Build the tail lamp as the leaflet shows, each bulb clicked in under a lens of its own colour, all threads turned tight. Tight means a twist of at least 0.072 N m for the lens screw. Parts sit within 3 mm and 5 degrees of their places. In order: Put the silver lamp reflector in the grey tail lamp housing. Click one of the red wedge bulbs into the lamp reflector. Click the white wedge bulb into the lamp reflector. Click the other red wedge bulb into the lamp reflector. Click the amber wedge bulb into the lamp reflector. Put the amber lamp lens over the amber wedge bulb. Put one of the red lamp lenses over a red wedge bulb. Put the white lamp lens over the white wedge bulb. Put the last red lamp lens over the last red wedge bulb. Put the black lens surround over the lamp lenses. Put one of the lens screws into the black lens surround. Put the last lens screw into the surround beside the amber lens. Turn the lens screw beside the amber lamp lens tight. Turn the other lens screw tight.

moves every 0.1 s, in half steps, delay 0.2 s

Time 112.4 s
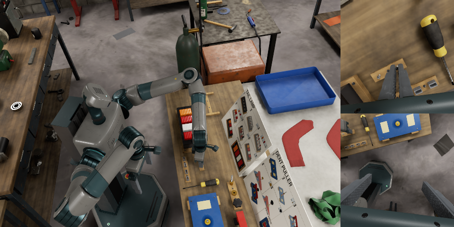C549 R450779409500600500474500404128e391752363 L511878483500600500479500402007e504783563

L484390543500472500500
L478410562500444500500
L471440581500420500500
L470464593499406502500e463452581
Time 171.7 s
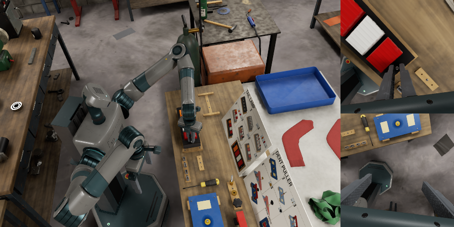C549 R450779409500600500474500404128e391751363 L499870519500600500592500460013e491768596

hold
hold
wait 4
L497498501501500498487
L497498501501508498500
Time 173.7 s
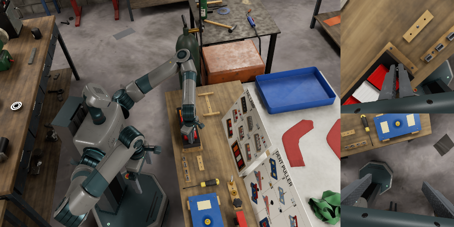C549 R450778409500600500474500404128e391751363 L499871518501600500431500427007e496782601

L497498501500636500500
L497498501502634501500
L497498501502634501500e506518500
L497498501500636500500
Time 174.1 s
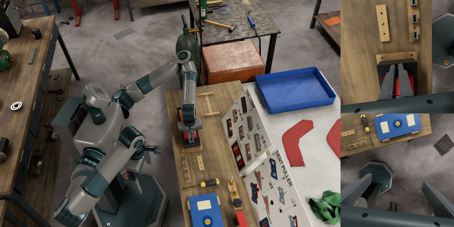C549 R450779409500600500474500404128e391752363 L499871518500600500400500504007e497786602

L497498501500636500500e504514501
L497500501500636500500
L497500501500636500500
L497498501500636500500e505520504
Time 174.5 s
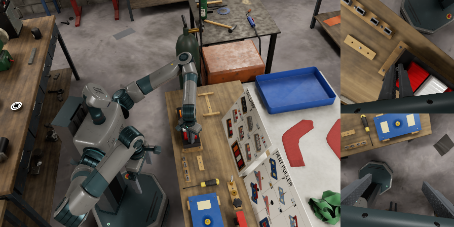C549 R450778409500600500474500404128e391752364 L498871518500600500436500577007e498789602

L497498501500634500500
L497500501500634500500e504514501
L498500499500636500500
L498500499500636500500
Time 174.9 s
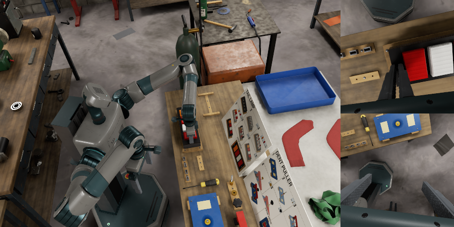C549 R450779409500600500474500404128e391751363 L498871519500600500515500599007e498792603

L498498499500630500500e503516503
L498498499500592500500
L498498499500548500500
hold
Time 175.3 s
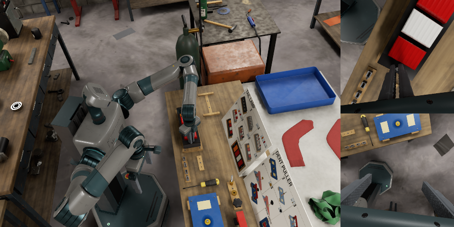C549 R450779409500600500474500404128e391752363 L498871519500600500580500560007e499795603

hold
hold
L498498499498500499510
L498498499498500499506
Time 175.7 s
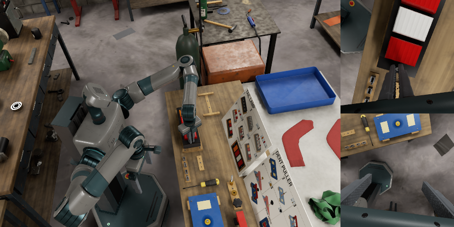C549 R450778409500600500474500404128e391751363 L498871519500600500584499554007e499795603

L497498501500498500500
L497490501500476500500
L497480501500450500500
L497480501500416500500e496480499
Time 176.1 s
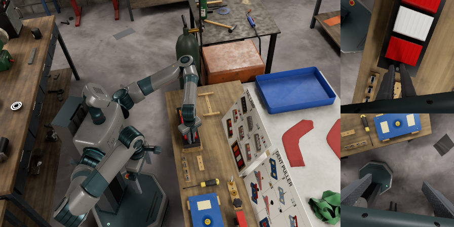C549 R450779409500600500474500404128e391751363 L498871518500600500582500558013e499795603

L499488502500390500500e496478499
L499496502500372500500e497480497
L498498499500366500500
L498498499500366500500e497482495
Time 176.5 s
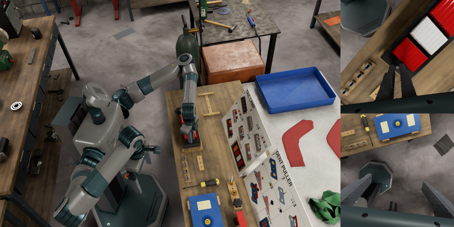C549 R450778409500600500474500404128e391751363 L498868519500600500533500594013e498791603

L497498501500366500500
L499498502498364499500
L497498501498364499500e495482496
L499498502500364500500
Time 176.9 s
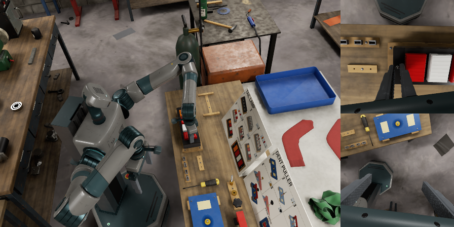C549 R450779409500600500474500404128e391751363 L498868518500600500452500588013e497788602

L497498501500366500500
L497498501500366500500e496480492
L497498501500366500500
L497498501500366500500e494474492
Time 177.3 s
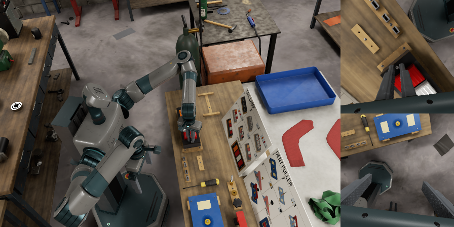C549 R450779409500600500474500404128e391752364 L498868518500600500402500522013e496785602

L497500501500364500500
L499498502500364500500
L499498502498364499500e494478494
L499498502498366499500
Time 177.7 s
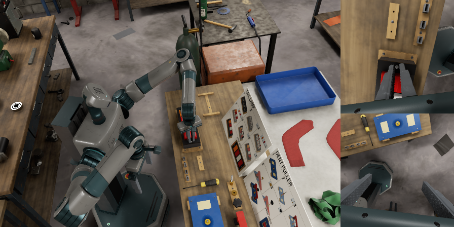C549 R450779409500600500474500404128e391752364 L498868518500600500419501442013e495780601

L497498501498366499500e492474491
L497498501499366502500
L498498499499366502500e494472487
L498498499500364500500
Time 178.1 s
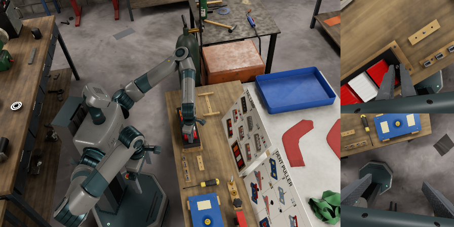C549 R450779409500600500474500404128e391752364 L498868519501600500489500401013e494776600

L498498499500362500500
L497500501500364500500e491472489
L499508502498382499500
L499516502498406499500
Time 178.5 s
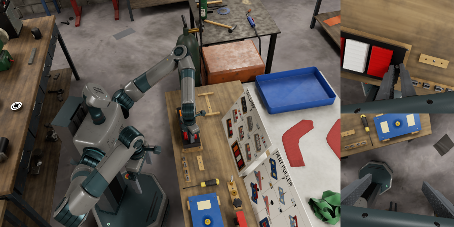C549 R450779409500600500474500404128e391751363 L498868518500600500568500426013e492771597

L499516502500442500500
L497510501500472500500
L497502501
hold
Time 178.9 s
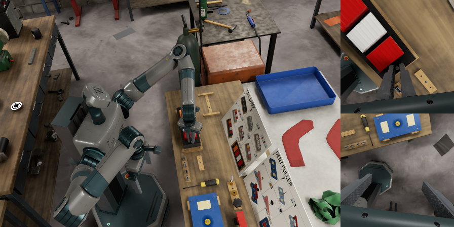C549 R450779409500600500474500404128e391752364 L499871518500600500593500462013e492769596

hold
L497498501500502500487
L499498502500510500500
L497498501500548500500e511528510
L499498502500592500500
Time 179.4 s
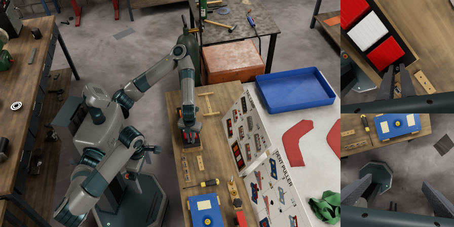C549 R450779409500600500474500404128e391752364 L498871518500600500593500462008e492769596

L499498502500622500500
L499498502500632500500
L499498502500634500500
L499498502500636500500
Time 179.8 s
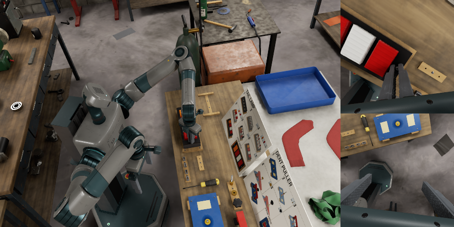C549 R450779409500600500474500404128e391751363 L498871518500600500558500419008e494776599

L499498502500636500500e506524506
L499498502500636500500
L499498502501634498500
L499498502499634497500e505522504
